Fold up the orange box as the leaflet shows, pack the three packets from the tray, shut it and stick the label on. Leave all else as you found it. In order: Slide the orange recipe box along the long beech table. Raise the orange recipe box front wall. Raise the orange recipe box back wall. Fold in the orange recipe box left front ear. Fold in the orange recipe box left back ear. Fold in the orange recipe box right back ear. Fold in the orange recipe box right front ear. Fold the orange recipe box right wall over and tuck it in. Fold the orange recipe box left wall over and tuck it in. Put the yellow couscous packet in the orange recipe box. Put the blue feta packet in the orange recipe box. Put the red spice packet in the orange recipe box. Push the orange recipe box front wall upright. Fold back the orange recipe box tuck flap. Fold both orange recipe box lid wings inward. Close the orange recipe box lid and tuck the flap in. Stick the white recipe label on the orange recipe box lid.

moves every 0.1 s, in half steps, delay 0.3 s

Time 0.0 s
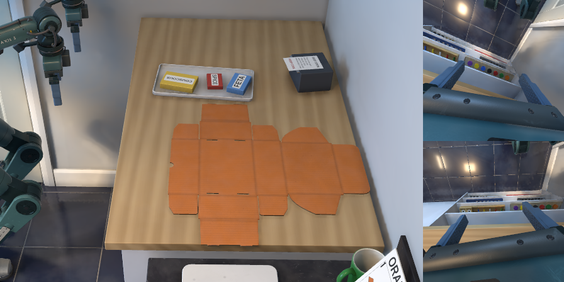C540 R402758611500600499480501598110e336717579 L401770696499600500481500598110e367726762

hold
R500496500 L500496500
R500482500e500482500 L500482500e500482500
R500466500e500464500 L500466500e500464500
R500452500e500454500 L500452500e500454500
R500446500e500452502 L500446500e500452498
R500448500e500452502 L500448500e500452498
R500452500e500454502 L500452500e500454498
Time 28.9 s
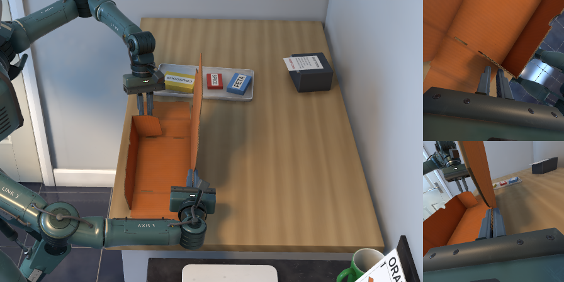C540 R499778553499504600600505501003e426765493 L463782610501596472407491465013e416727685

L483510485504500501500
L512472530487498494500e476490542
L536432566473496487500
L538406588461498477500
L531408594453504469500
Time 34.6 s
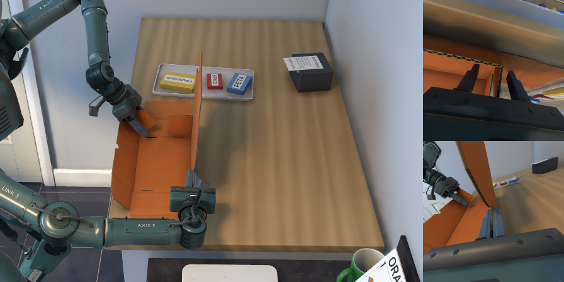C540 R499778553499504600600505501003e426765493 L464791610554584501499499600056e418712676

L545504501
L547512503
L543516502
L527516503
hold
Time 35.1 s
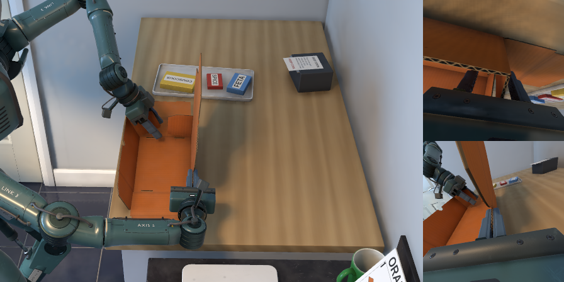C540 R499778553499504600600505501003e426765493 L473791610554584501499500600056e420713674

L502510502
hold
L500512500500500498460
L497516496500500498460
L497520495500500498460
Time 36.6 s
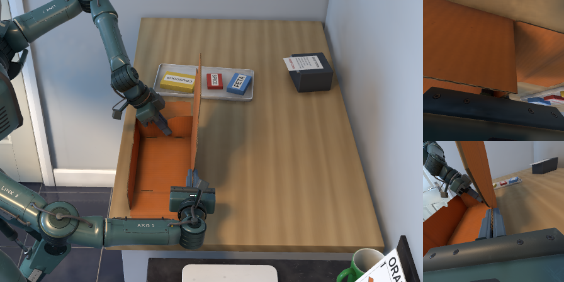C540 R498778553499504600600504501003e426765493 L479792609553585500499500600003e422715672

R505508411487510498500
R510510396477520496500
R518508403467528496500
R542510447460534496500
R559510501458534494500e497460474
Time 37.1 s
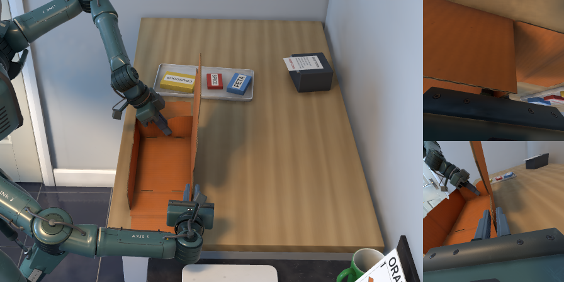C540 R499780539505511599600504495013e423764487 L479792609553585500499500600003e422715672

R531506545461520498500
R481504557464506503500
R439500545464504503500
R421498526462508501500
R421494534454514503500
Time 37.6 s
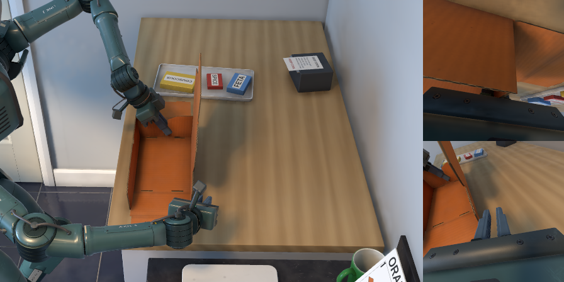C540 R506782534527543586596495472013e418756475 L479792610553585500499500600003e421715672

R430494559446520505500
R456494576446528505500
R481494587452538505500
R513494587468550502500
R538494580485560499500
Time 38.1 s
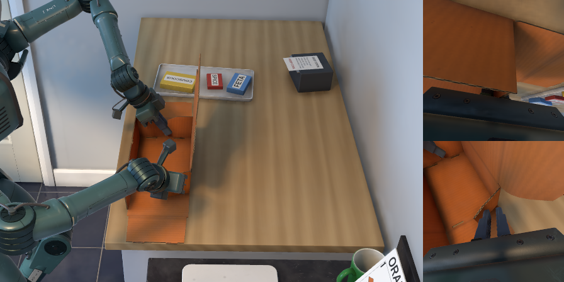C540 R487782546535575557592485464012e412739465 L479792609553585499500501600003e421715672

R540498557497548496500
R529498531501524496500
R491486485501496504500
R448464445496474513500
R426446423495464515500e442478412
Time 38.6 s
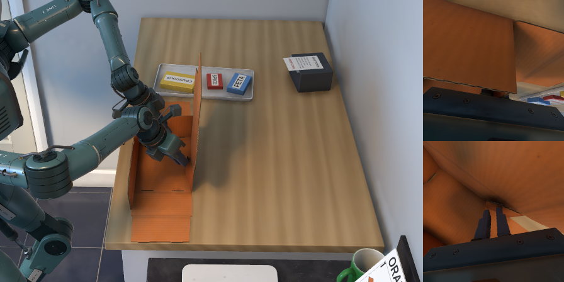C540 R492781564550584522571476433013e426723488 L479792610553585500499500600003e422715672

R419440422495460517500
R411452430495468517500
R398470439497476515500
R390490446498482513500
R390506450500486510500
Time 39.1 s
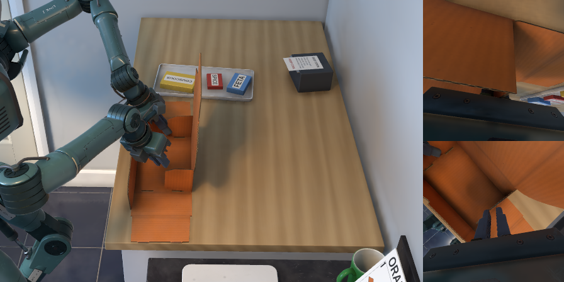C540 R477769549534589530587482453013e417720474 L479792610553585500499500600003e422715672

R422550465e448524455
R466594482499496504500e479532478
R522594496500496510500e517528505
R565562501501496516500
R585534520500496522500
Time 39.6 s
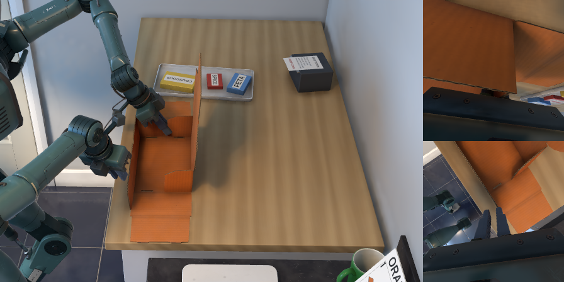C540 R452773538524591533593488464013e400723458 L479792609553585500499500600003e422715672

R586518542499496525500
R567514568491496524500
R540518588480498524500
R503518595471498520500
R473518591468498514500e551476614
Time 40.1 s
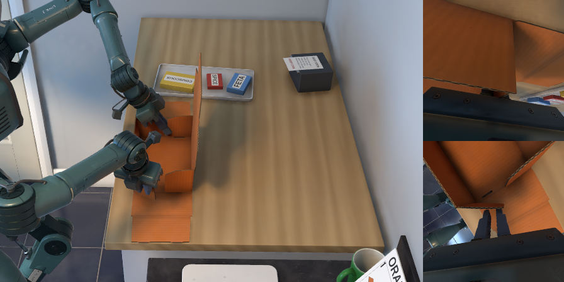C540 R469785543507594533594504468012e413727468 L479792610553585500499500600003e421715672

R466510564477500507500
R476504531
R509484484504512497500
R540460445513524491500
R541432427519540482500
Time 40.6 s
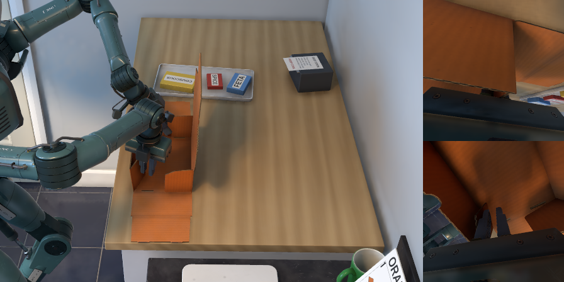C540 R467789563493599512594510467012e430724496 L479792610553585500499500600003e422715671

R515418432522552475500
R489422435522558475500
R474442432522560475500
R461472424522560477500e403496403
R449494416522562477500
